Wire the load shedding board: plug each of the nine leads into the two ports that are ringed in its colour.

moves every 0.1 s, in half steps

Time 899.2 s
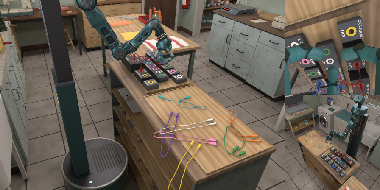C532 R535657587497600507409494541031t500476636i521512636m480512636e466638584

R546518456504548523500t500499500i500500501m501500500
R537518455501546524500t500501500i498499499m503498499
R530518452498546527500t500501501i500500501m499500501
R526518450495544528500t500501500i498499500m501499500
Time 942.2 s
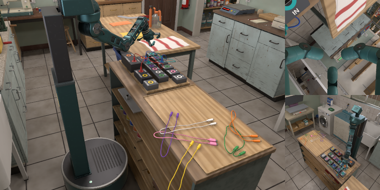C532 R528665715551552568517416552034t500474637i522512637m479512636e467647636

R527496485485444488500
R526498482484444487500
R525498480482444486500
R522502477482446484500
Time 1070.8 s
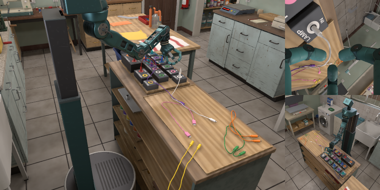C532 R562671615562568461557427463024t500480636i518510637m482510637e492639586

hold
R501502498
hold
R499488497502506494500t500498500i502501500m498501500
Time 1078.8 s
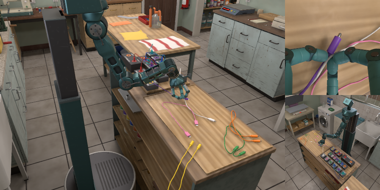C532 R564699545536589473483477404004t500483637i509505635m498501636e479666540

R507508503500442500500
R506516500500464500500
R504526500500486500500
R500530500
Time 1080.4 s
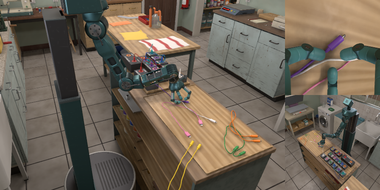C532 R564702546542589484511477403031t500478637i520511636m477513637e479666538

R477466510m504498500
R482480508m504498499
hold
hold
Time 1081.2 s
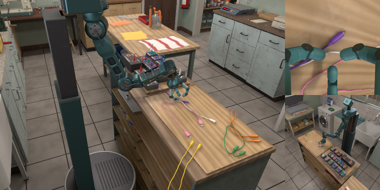C532 R562698547543589486516477404028t500478637i520511636m480511636e479666538

R534512500500458500500
R534512500500458500500
R534510500500458500500
R532512502500460500500
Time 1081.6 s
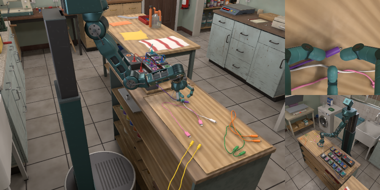C532 R570701548545589500546477414028t500478637i520511636m480511636e488661536

R519520501500476500500
R506526500500492500500
R502522501
R500512500
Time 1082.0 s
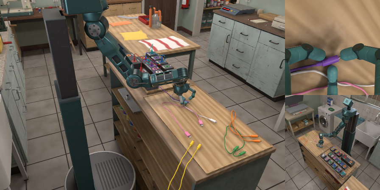C532 R573706548545589505555477419028t500478637i520511636m480511636e491659535

R499504497
R497502497
R487502501
R476502506
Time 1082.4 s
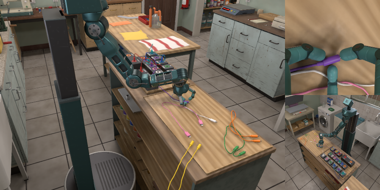C532 R571706548545589505555477419028t500478637i520511636m481511636e490660535

R480504507m499500501
R492504503t500502500i498499500m502499501
Rt500504500i496498500m504498501
Rt500505500i496498500
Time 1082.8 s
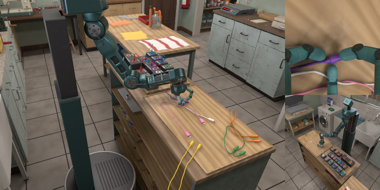C532 R569706549545589505555477420025t500480637i518511636m482510637e488661535

Rt500504500i496498500m505497500
Rt500504500i496498500m505497500
Rt500504500i496498500m505497500
Rt500504500i496497500m505497499
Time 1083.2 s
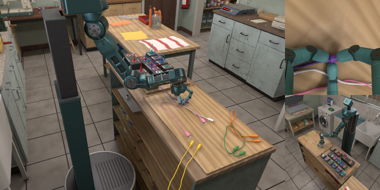C532 R569706549545589505555477420015t500485637i514508637m486508637e488661535

Rt500504500i496497500m505497499
Rt500504500i500500499m501499499
Rt500505500i501501500
Rt500502498i497498499m504497497
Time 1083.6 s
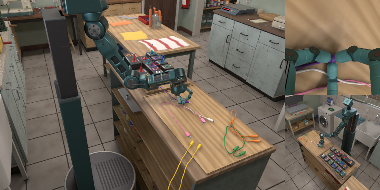C532 R569706549545589505555477420011t500488637i512507636m487508638e488661535

Rt500503497i494497498m507496496
Rt500503496i493496496m508495495
R500502500i495497497
R502496501
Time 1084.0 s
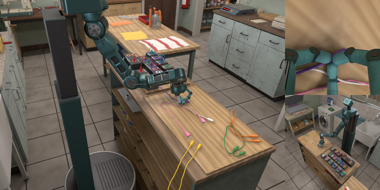C532 R569706549545589505555477419005t500489636i507504633m489506637e488661535

R502490501i498499500
R502484501t500503498i500500501m505497497
R500478500t500502499i501500502m504498498
R500472500
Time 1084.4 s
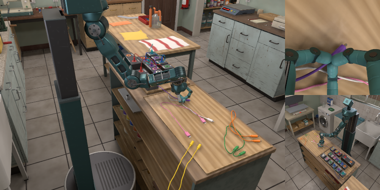C532 R569703549545589505555477419003t500490636i506504633m491505636e488661535

R500468500
R500466500i500500501
R500478500
hold
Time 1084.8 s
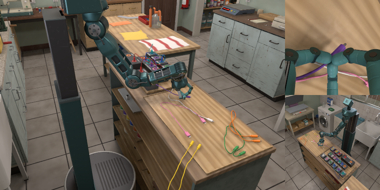C532 R569697549545589505555477419003t500489636i507504634m491505636e490660535

hold
hold
hold
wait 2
R500476511498494489500t500505497i497498498m507496495
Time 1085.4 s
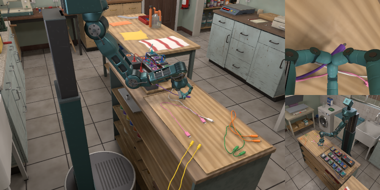C532 R569697549545589505555477419003t500489636i507504634m491505636e490660535

R501452524495488474500t500508495i493496495m511494492
R503442542485478466500t500509494i492495494m512493490
R504444555476468463500t500509494
R508446561471462463500m513493490
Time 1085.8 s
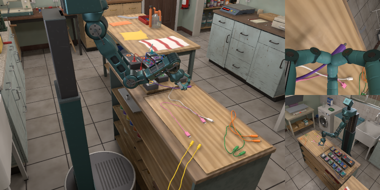C532 R571683559566575505560452436001t500490636i505503633m491505636e485662540

R510448564469462464500
R510450564467464464500
R508452563466464465500
R502456567465462467500
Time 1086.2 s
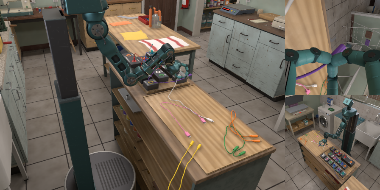C532 R573672573582557510557424469001t500490636i505503633m491505637e483663547

R500460573465462469500
R496466578464462471500
R492470581463460473500
R487476583463460475500
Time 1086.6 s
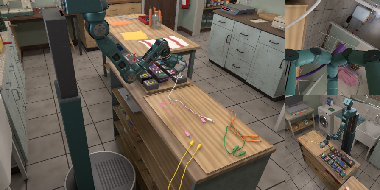C532 R572664591588543521542410508001t500490636i505503633m491505637e481663555

R485480584463460475500
R481484587462460477500
R480486591462460477500
R479490593461460479500
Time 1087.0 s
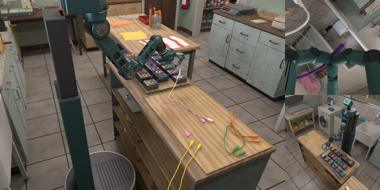C532 R568661608586536535521411540001t500490636i505503633m491505637e478662563

R477492592461460479500
R474494595461458479500
R471498596460458480500
R471498596462458481500
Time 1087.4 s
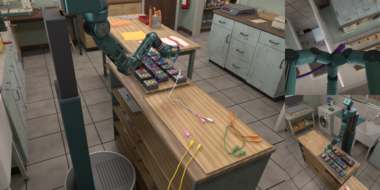C532 R562660632577537552487429569001t500490636i505503633m491505637e476659571

R469500595463458479500
R470500594466456476500
R470502589468456472500
R471504585468458471500t500510493i492495493m514492489
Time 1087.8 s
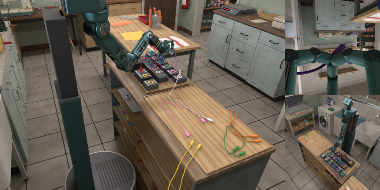C532 R555660653565539565452455575001t500490636i505503633m491505637e474657579

R470506583471458469500t500512492i490494492m515491487
R469506580471458469500t500513491i489493491m517490486
R466508581469458469500t500513490i488493489m517490484
R463512578468458471500t500514490m518490484
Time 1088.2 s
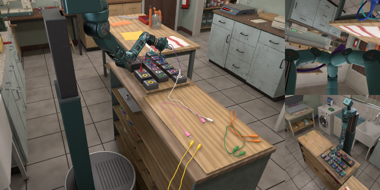C532 R548662671552542575422486561001t500490637i505503634m491505637e472654584

R461516577468460471500i487493489
R457522573467460470500t500513491i489494491m516491486
R450532569464460471500t500511492i491495493m514492488
R446540561463462473500t500512491i489494491m516491486
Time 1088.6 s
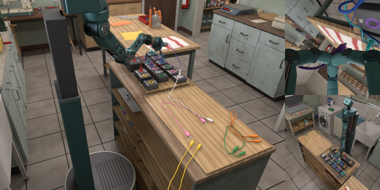C532 R537668687539553576408518534001t500490637i505503634m491505637e470650590

R448546557464462476500t500512492i490494492m515491488
R464550538469468481500t500511492i491495492
R482546519475478486500
R493528506487488495500t500511492i491495493m514492488
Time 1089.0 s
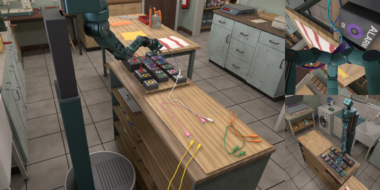C532 R530679694531564570407535509001t500490637i505503634m491505638e469646595

R500508500
R501500498500500500500
hold
R500500500
hold
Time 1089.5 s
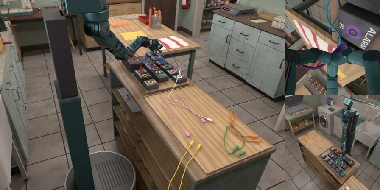C532 R530679694530565570407535508001t500490637i505503634m491505638e469646595

hold
R504518489497500497500
R507536481496500494500
R504530489497500497500
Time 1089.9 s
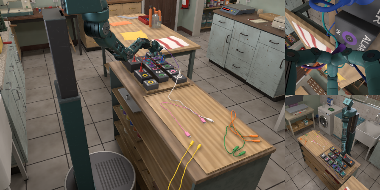C532 R531683692532565569407537507001t500490637i505503634m491505638e469647594

R501514503
R500508511
R498506512
R498506512
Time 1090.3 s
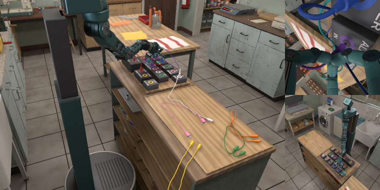C532 R531686694532565569408538507001t500490637i505503634m491505638e470645596

R498508510
R499506504
R498510499
R501516498i490494492m515491487
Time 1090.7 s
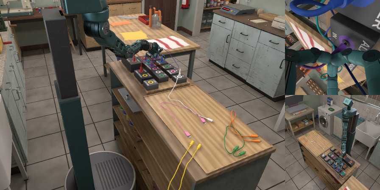C532 R531687695532565569408538507000t500490637i505503634m491505638e470643597

R501522496t500513490i489494490m516491485
R501526496t500514489i488493489m518490484
R499530497t500515489i487492488m519489483
R501528498
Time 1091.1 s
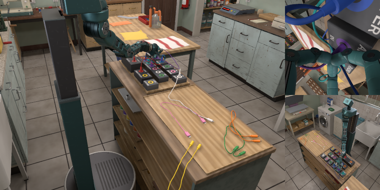C532 R531689695532564569408538508000t500490637i505503634m491505638e470643598

hold
hold
R501520498
R501512498
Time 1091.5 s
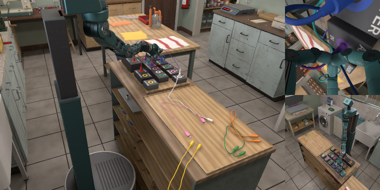C532 R531689695532564570408538508000t500490637i505503634m491505638e470643598

R501502498
R500500500
hold
hold
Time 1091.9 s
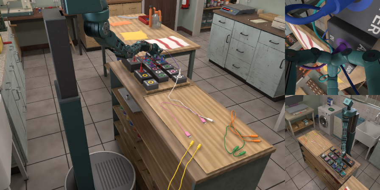C532 R531689695532565569408537507000t500490637i505503634m491505638e470644597

Rt500512490i489494490m516491485
R500500500t500503494i498499496m507496491
R500498500t500493499i509505501m495503497
R502494501t500489500i513507502m491505499
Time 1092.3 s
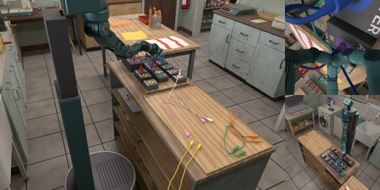C532 R531689695532565569408538507005t500488635i508504633m490506635e470644597

R500490500t500489501m490506500
R501490498i507504502
R500488496t500498500m497501501
R498482495t500501500
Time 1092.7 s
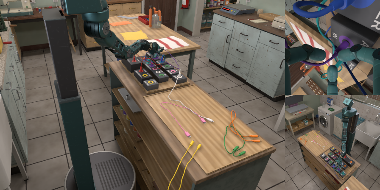C532 R531686694532565569408538507025t500479637i517510636m482511636e470644596

R495470490t500501500
R493456484
R490442477
R487436472
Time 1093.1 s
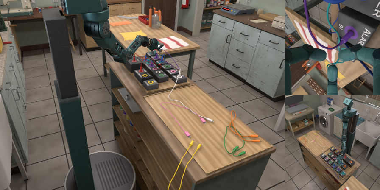C532 R529675690532565569408538507024t500480636i517510636m482510637e468649592

R490458481
R496486494
hold
hold
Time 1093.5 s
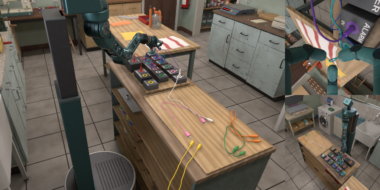C532 R528672689532565569408538507024t500480636i517510636m482510637e467651590

hold
hold
R504474489508508501500t500498500i502501501m499501500
R509454476519518505500
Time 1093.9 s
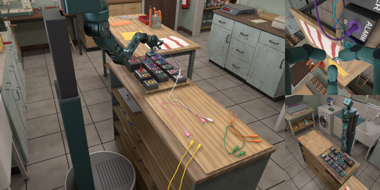C532 R529668687534562570408536513025t500479637i518510636m482511637e467652590

R515460455527528515500i502501500
R522472438531536525500
R525482430534542528500
R525488430534544528500
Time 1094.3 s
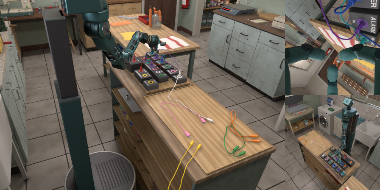C532 R534662673544552573411513545028t500478637i519511636m481511637e466656584

R522490433534542528500
R521492435534542528500
R523494434534544528500
R523494434532546528500
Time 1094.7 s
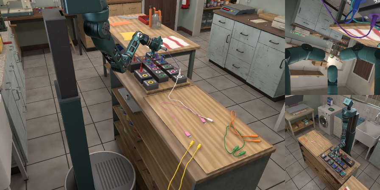C532 R538660661556544570428484568028t500478637i519511636m481511637e465660579

R522496433533546526500
R522498431534546522500
R524498428536546518500
R523496423537546514500
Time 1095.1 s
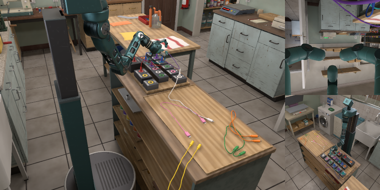C532 R544659643574537557464451579028t500478637i519511636m481511637e466661575

R525498420538546513500
R528498416539546511500
R529498415539546509500
R527498414540546507500
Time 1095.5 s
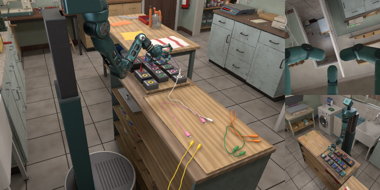C532 R550658624588528538494426567028t500478637i519511636m481511637e466664569

R528500412540546507500
R529500408540546507500
R530500406540548507500
R530500406538548506500
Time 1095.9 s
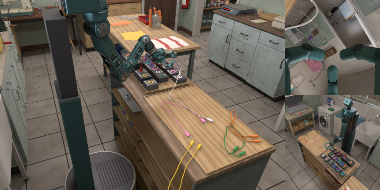C532 R557658603596525513518410539028t500478637i519511636m481511637e467666563

R531500405538546506500
R531502403541546505500
R534504402542546503500
R534506402542546503500
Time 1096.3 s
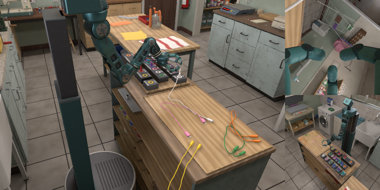C532 R564659580595528488529404501028t500478637i519511636m481511637e471666558

R531510403542544503500
R531512405542544503500
R531516405542546503500
R529518408542544503500
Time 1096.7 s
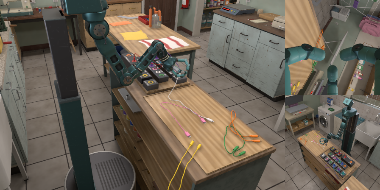C532 R570663559586538467525411462028t500478637i519511636m481511637e476666552

R528524412541544505500
R527528414540546507500
R526532416541546510500
R525538420541544510500
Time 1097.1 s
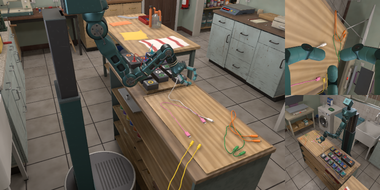C532 R576670539570555454510429430028t500478637i519511636m481511637e483664545

R523544423540544513500
R522550427539544515500
R520554431538544517500
R520558431538544517500
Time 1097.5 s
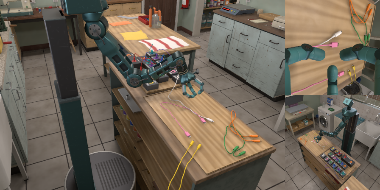C532 R579680525549574453493450414028t500478637i519511636m481511637e491659537

R522560431538546513500
R522560433536546507500
R516552448529538503500
R513542466520528497500
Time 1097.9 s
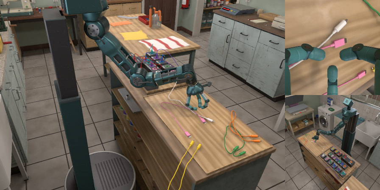C532 R583695511528589463463474411028t500478637i519511636m481511637e497654529

R507524483510516497500
R501506496
R499500502501500498500
hold
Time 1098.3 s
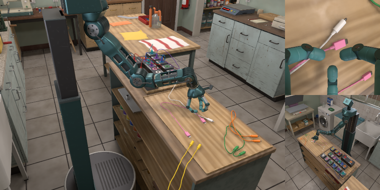C532 R584697510528589465459478412028t500478637i519511636m481511637e497654527

R500500500
hold
hold
R521516461500498500500
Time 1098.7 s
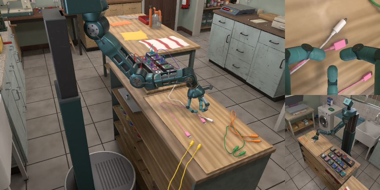C532 R584697509528589465459478411028t500478637i519511636m481511637e497654527

R538532429500494500500
R528536444
R509530478
R499520497
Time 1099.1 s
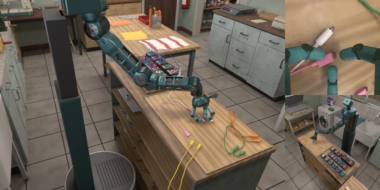C532 R589704499528589466461478411028t500478637i519511636m481511637e502648521

R497510503
R492504503
R487502499500502500500
R476500495500508500500
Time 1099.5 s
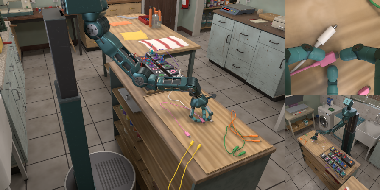C532 R587705499528589465460478411028t500478637i519511636m481511637e501650522

R467500496500516500500
R460500497500522500500
R458500499499524502500
R460500499499526502500
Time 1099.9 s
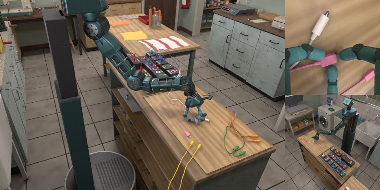C532 R578705498522589461446478419028t500478637i519511636m481511637e494656524

R467498498500528500500
R481490499500526500500
R497478503500522500500
R502468516498526499500
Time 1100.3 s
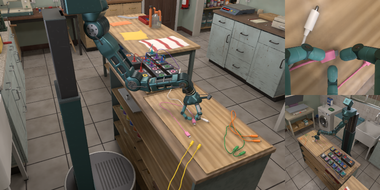C532 R575702499514589458431478431028t500478637i519511636m481511637e491658526

R501468530497534501500
R501482537499538502500
R504498534500536500500
R503504520500522500500
